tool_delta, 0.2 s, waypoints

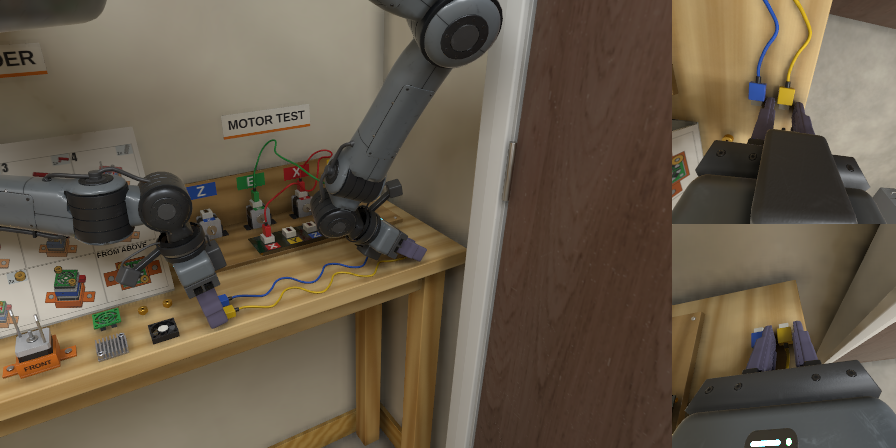R 138 461 826, 72 57 39, 47 0 -88, 27. L -208 465 638, 18 98 9, 46 0 -89, 27. Base. Camera 479, -1 44 90, 100 2 0

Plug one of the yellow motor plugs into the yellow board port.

R499500499500500500473 L500500501500500500473 B500500500
